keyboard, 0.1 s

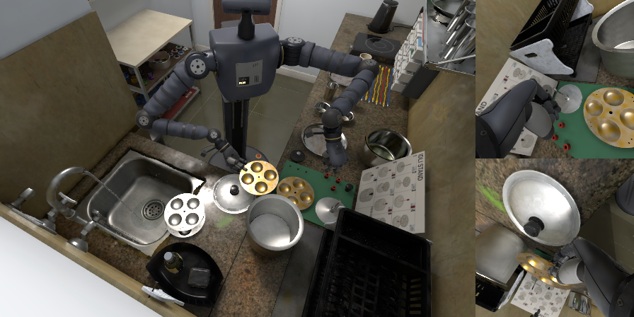R 45 931 606, 77 -11 -62, 8 99 -7, 0, tips 15 42 124, 22 53 125, 5 53 125, -13 51 121, -28 49 109. L 382 824 539, 0 100 0, -34 0 94, 0, tips 21 -44 80, 18 -47 124, 6 -44 75, -10 -40 66, -22 -39 60. Base. Camera 1028, 1 81 59, 100 -1 0

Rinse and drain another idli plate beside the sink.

R> a23 r1 s2 e2 l2
